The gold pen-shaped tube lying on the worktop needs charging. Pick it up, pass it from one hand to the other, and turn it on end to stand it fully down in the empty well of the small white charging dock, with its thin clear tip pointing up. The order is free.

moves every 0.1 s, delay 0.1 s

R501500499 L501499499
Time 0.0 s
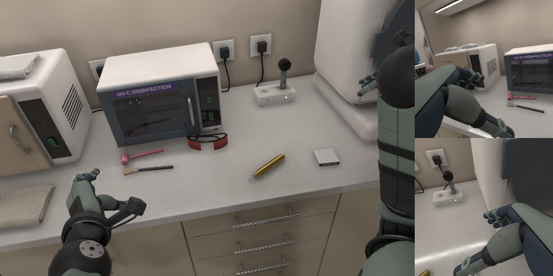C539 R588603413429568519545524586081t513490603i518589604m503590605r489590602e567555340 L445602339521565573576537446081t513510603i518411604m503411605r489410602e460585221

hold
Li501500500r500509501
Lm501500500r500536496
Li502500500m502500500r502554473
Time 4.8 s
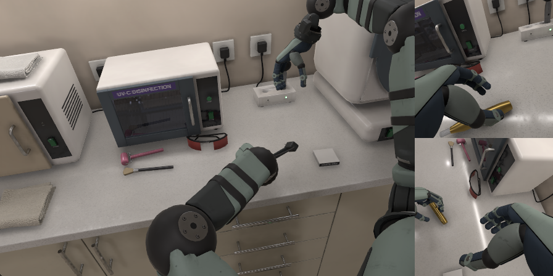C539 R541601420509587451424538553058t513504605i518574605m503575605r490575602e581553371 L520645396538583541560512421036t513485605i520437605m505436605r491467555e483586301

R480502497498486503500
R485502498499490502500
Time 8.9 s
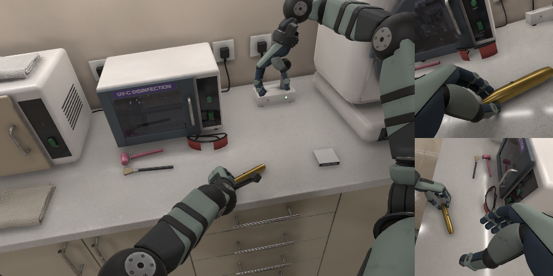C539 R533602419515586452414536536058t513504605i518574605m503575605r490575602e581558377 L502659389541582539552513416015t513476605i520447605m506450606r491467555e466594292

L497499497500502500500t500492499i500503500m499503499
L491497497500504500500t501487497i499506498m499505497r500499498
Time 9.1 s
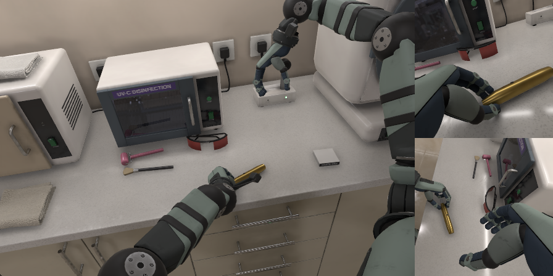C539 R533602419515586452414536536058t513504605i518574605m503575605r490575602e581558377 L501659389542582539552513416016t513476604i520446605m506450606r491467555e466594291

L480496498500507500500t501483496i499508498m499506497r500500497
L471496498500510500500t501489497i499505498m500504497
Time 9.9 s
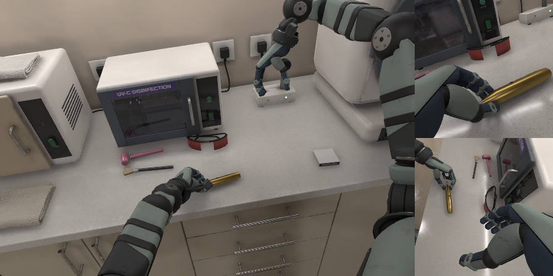C539 R533602419515586452414536536058t513504605i518574605m503575605r490575602e581558377 L475658388550583526528513405012t513474605i520447605m505450605r491466550e459598284

L464499500500504500500
L466499500500503500500r500499498
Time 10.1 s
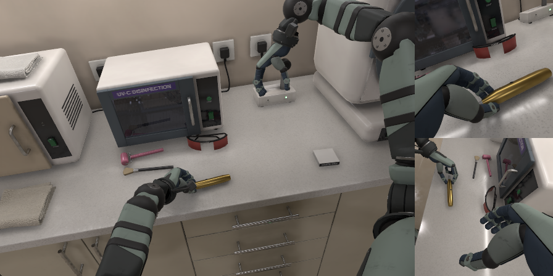C539 R533602419515586452414536536058t513504605i518574605m503575605r490575602e581558377 L469658388551583524525513404013t513474604i520447605m505450605r491465549e459600284

L472499500500503501500
L480500500
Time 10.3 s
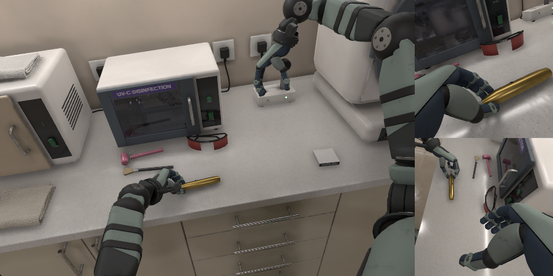C539 R533602419515586452414536536058t513504605i518574605m503575605r490575602e581558377 L461658388551583523523513404013t513474604i520447605m505450605r491465548e459602286

L490500499
hold
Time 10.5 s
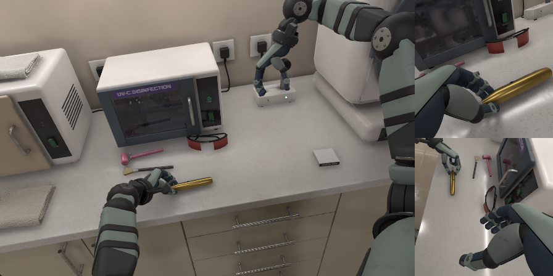C539 R533602419515586452414536536058t513504605i518574605m503575605r490575602e581558377 L457658388551583522522513403013t513474604i520447605m505450605r491465547e460603286

hold
hold
hold
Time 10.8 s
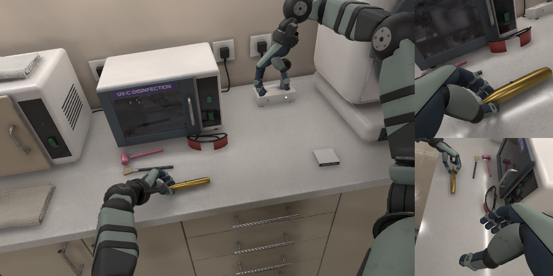C539 R533602419515586452414536536058t513504605i518574605m503575605r490575602e581558377 L458658388551583523522513403013t513474604i520447605m505450605r491465547e460603286

hold
L501499498
hold
L501498498
hold
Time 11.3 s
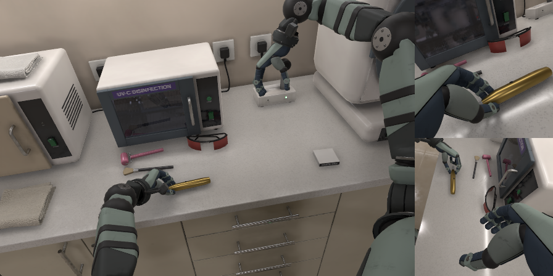C539 R533602419515586452414536536058t513504605i518574605m503575605r490575602e581558377 L458658388551583523522513403013t513474604i520447605m505450605r491465547e460603286

hold
Le500509502
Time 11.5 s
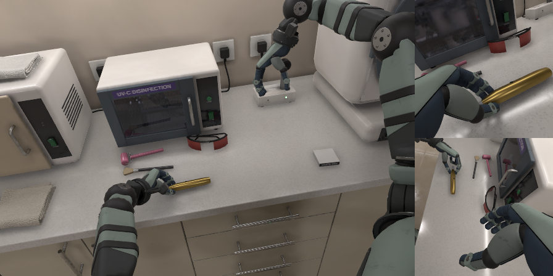C539 R533602419515586452414536536058t513504605i518574605m503575605r490575602e581558377 L458658388551583523522513403013t513474604i520447605m505450605r491465547e460603286

hold
L500500498e501513502
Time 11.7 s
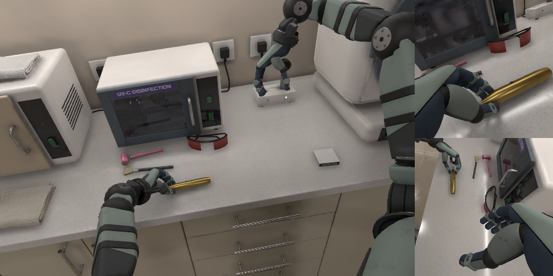C539 R533602419515586452414536536058t513504605i518574605m503575605r490575602e581558377 L458658388551583523522513403013t513474604i520447605m505450605r491465547e459604286

Le500515503
Lt502490498r500499499
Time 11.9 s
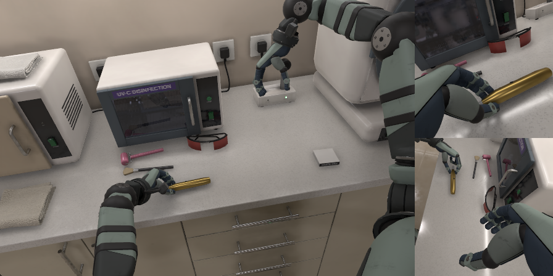C539 R533602419515586452414536537058t513504605i518574605m503575605r490575602e581558377 L458658388551583523522513403013t513474604i520447605m505450605r491465547e459607286

L501499498500501500500e504511506
Le506514507
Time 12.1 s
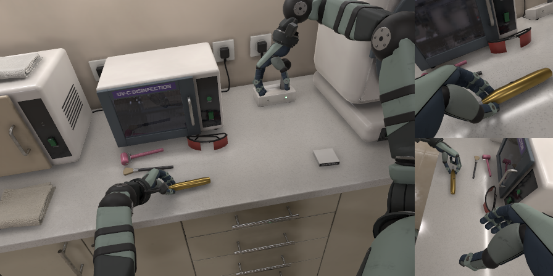C539 R533602419515586452414536536058t513504605i518574605m503575605r490575602e581558377 L458658388551583523522513403013t513474605i520447605m505450605r491464547e459609286

Le506512508
Lt501493498i500504499m500503499
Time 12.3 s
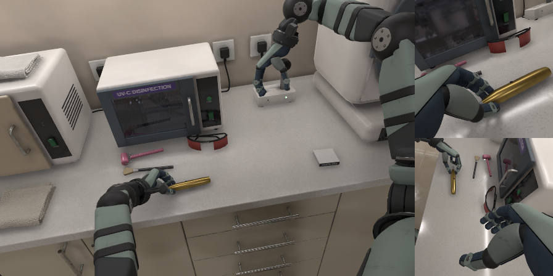C539 R533602419515586452414536536058t513504605i518574605m503575605r490575602e582558377 L458658388551583522521513403013t513474605i520447605m505450605r491464547e460612287

L500499497t500498500i500501500m500501500e504504505
L500498497t500501500i500499500m500499500e504503504
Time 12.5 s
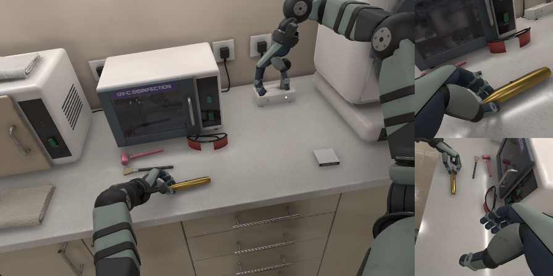C539 R533602419515586452414536536058t513504605i518574605m503575605r490575602e581558377 L458658388551583522521513403013t513474605i520447605m506450605r491464547e460613288

L501498498
L502497498t500501500i500499500m500499500
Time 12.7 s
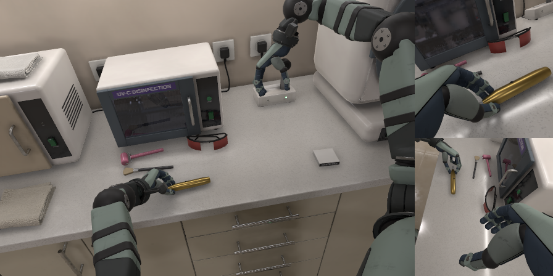C539 R533602419515586452414536536058t513504605i518574605m503575605r490575602e581558377 L458658388551583522521513403015t513476605i520446605m506449606r491464547e460613288

L502497498500499502500i500499500m500499500
L502496498499499504500t500503500i500497500m500497500
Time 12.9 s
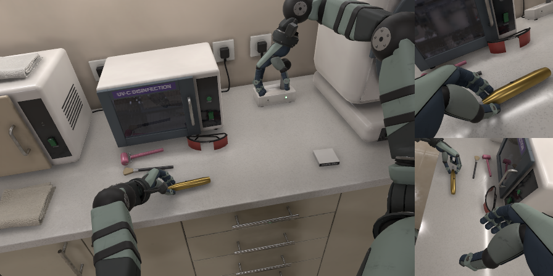C539 R533602419515586452414536536058t513504605i518574605m503575605r490575602e581558377 L458657388551583522521513403016t513476605i520446605m506449606r491464547e460613287

L503495498499499507500t500506500i500493500m500492500r500501503
L505494499498499510500t500508500i500490500m500489500r500502505
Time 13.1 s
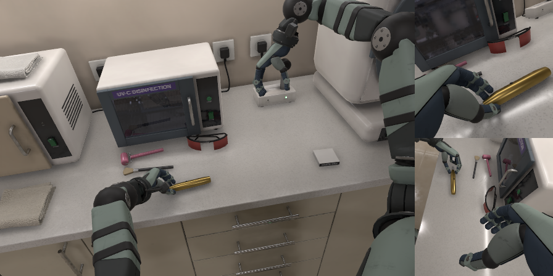C539 R533602419515586452414536536058t513504605i518574605m503575605r490575602e581558377 L458657388546586522521513403021t513478605i520443605m506446606r491464547e460612287

L505494499498498511500t500507500m500490500r500502506
L506494499498498511500i500496500r500501505
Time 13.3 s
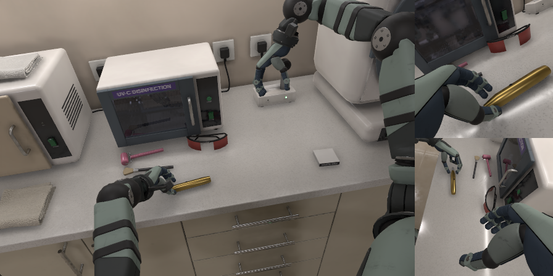C539 R533602419515586452414536536058t513504605i518574605m503575605r490575602e581558377 L459655388539590520522513403033t513483605i520437605m506439606r491466551e459609287

L507495499497498513500r500501504
L510495500497498515500i500501500
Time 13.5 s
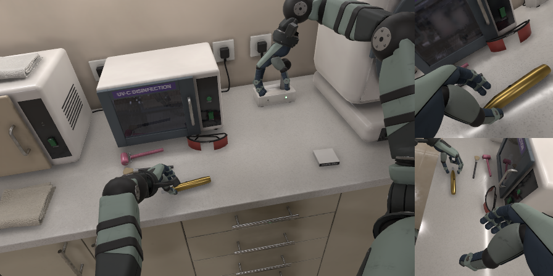C539 R533602419515586452414536536058t513504605i518574605m503575605r490575602e581558377 L460655388533592519522513403036t513484605i520436605m506437606r491466553e460607287

L512496500496498517500
L512498500496498517500r500500501
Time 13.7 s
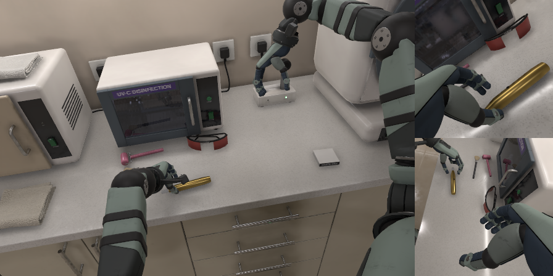C539 R533602419515586452414536536058t513504605i518574605m503575605r490575602e581558377 L462654389518597516522512403036t513485605i520436605m506436606r491467555e461604288

L513498501496498517500
L512499501496497517500
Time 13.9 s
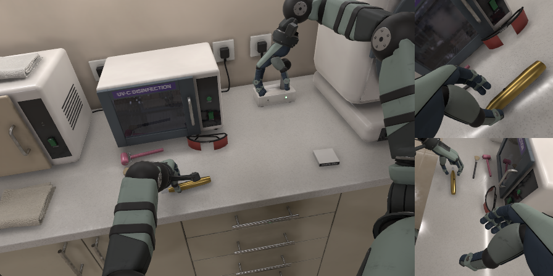C539 R533602419515586452414536536058t513504605i518574605m503575605r490575602e581558377 L464654389509599514522511403036t513485605i520437605m506436606r491467555e464601291

L513501501497498517500
L514503501497498517500
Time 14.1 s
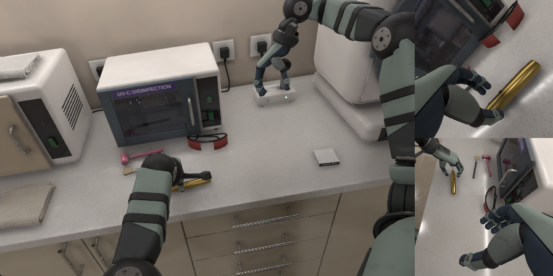C539 R533602419515586452414536536058t513504605i518574605m503575605r490575602e581558377 L466654390496599510522511403036t513485605i520437605m506436606r491466555e467598294

L514504500496497517500e523497517
L514505500496497517500
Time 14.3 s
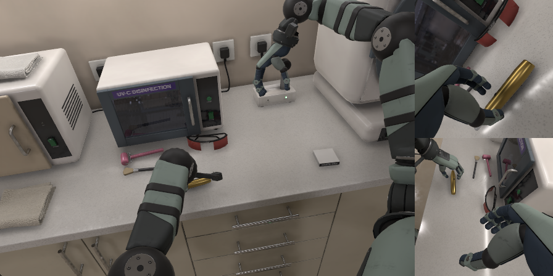C539 R533602419515586452414536536058t513504605i518574605m503575605r490575602e581558377 L468655390484598507522511403036t513485605i520437605m506436606r491466555e471597297

L513506501497498516500
L511508501497498514500
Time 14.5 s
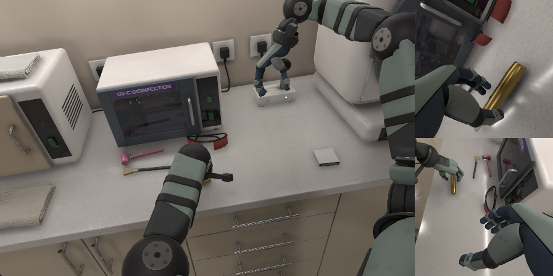C539 R533602419515586452414536536058t513504605i518574605m503575605r490575602e581558377 L471657391469595503523511403036t513485605i520437605m506436606r491466555e477597301

L507509499498499509500
L504508498499500505500
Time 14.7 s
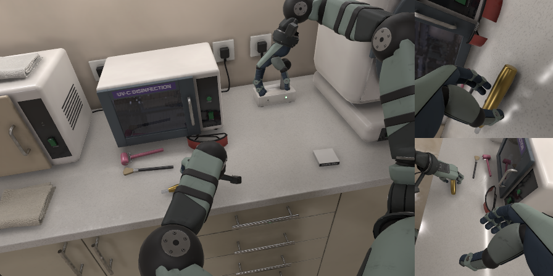C539 R533602419515586452414536536058t513504605i518574605m503575605r490575602e581558377 L473659391462592501523510403036t513485605i520437605m506436606r491466555e480598303

L501505498
Lt501501500
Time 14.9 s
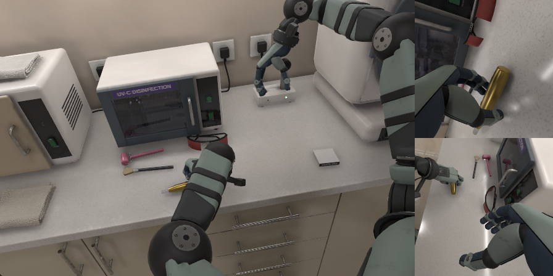C539 R533602419515586452414536537058t513504605i518574605m503575605r490575602e581558377 L473659391460592500523510403035t511484605i520437605m506436606r491466555e481598304

L499504498
Lt503501500
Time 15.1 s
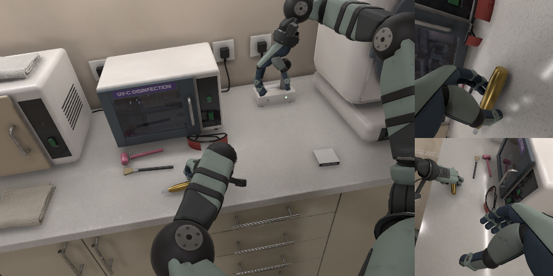C539 R533602419515586452414536536058t513504605i518574605m503575605r490575602e581558377 L473659391460592500523510403035t511484605i520437605m506436606r491466555e481598304

Lt502498500i500502500m500502500
L499502498t502495500i500505500m500506500
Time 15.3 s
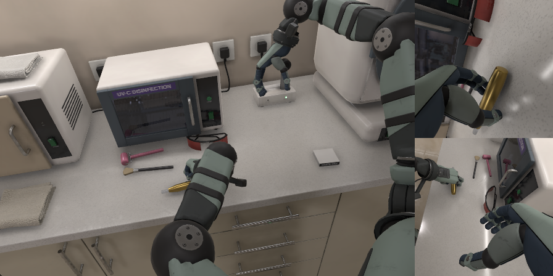C539 R533602419515586452414536536058t513504605i518574605m503575605r490575602e581558377 L473659391460592500523510403035t511484604i520437605m506436606r491466555e481598304

L499501498i500505500
L499500499t502495500i500505500m500506500
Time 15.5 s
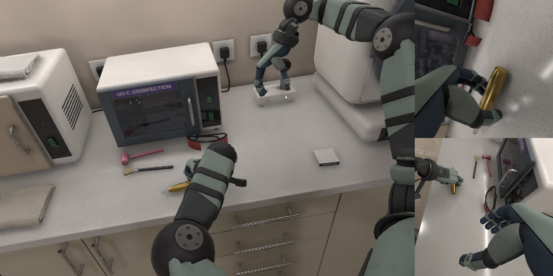C539 R533602419515586452414536536058t513504605i518574605m503575605r490575602e581558377 L473659391460592500523510403029t511482605i520440605m506440606r491466555e481598304

L499500499t502495500i500505500m500506500
Lt502495500i500505500m500506500
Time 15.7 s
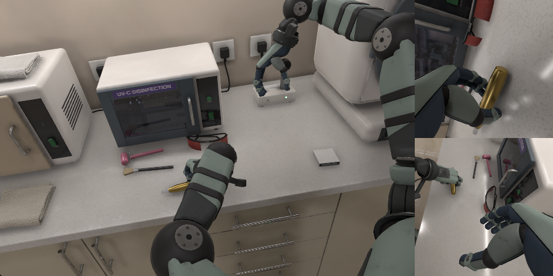C539 R533602419515586452414536536058t513504605i518574605m503575605r490575602e581558377 L473659391460592500523510403026t511480605i520442605m506443606r491466555e481598304

Lt502495500i500505500m500506500
Lt501495500i500506500m500506500
